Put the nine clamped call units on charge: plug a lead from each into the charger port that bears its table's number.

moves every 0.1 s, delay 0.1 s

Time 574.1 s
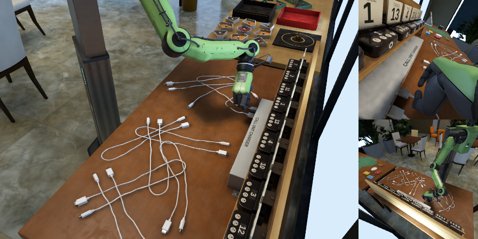C541 R564669461516597482453491412002t517534606i518560608m506543570r490540564e496612482

R512493495m500500502
R505498498500501500500m500500502r500500501
Rm500500502
Rm500500502
B499500499
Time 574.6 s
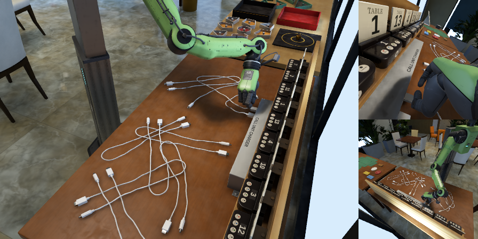C541 R568666459515597482450492414003t518534606i518560608m506543572r490540566e501610483

Rm500501501 B491500491
R500500500500500500500 B476501475
R498499499 B460502453
R494498496m500500501 B450504436
R495498496 B446505432
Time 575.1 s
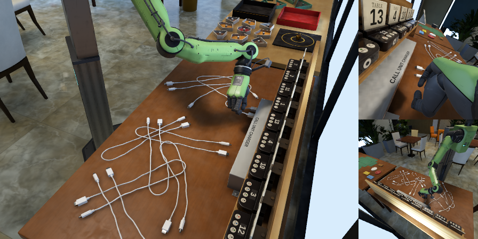C541 R552667446513597481445491417003t518534606i518560608m506544574r490540566e490610476

R499499499 B448505436
B457504449
B472503466
R502500503
R504501502
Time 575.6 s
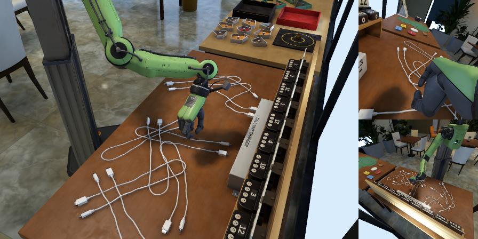C541 R512666418511597479432492427003t518534606i518560608m506543574r490540566e453610457

R504501502
hold
hold
hold
hold
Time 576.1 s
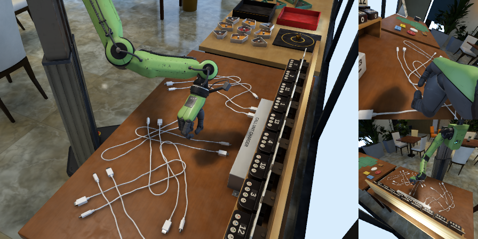C541 R511666418510597479432492427003t518534606i518560608m506543574r490540566e452610456

hold
R510501500501493498500 B500500500
R518501499502485496500
R521501498502481496500
R522501498501481496500
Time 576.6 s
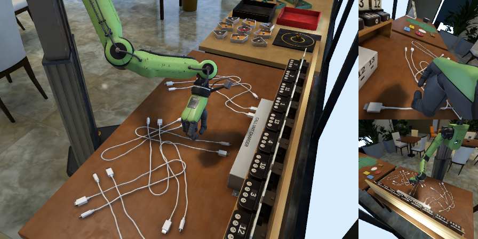C541 R517667417516597482442495419003t518534606i518560608m506543574r490540566e451610456

R522502499500481495500
R521503499500482495500
R520505499500482495500
R518508499500482496500
R512514500500486497500
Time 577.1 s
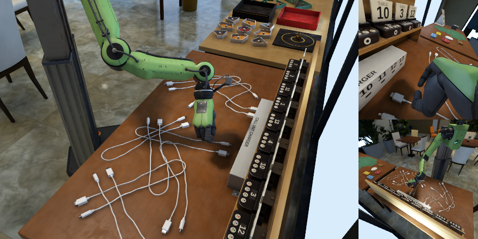C541 R528668417528595490472499404003t518534606i518560608m506543574r490540566e449610454

R506517500501491498500
R502512500501496499500
hold
hold
hold
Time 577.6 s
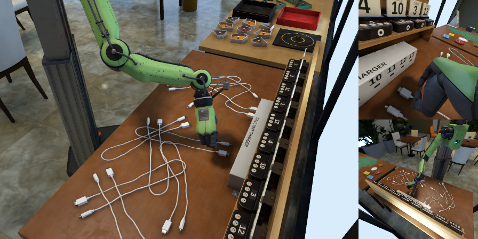C541 R531674417531595495483500401003t518534606i518560608m506543574r490540566e448611455

R507509498502498499500t499493501i499507500
R513519495503495499500
R512524496503495500500t500494501
R507522497503496500500t500498500
R503517499502497500500
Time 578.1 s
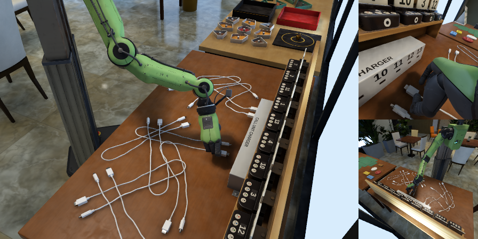C541 R535681415532595501489504401013t517527607i517567608m506543574r490540566e453611458

R500511499501498500500t500500499
R499506500
hold
R500500500
hold
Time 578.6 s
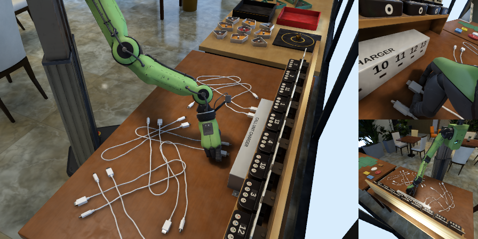C541 R535686415532595503491506401013t517527606i517567608m506543574r490540566e456611460

Rt500504500i500496500
Rt500505500i501495500
Ri501495500
Ri501495500
Rt500497500i500499500
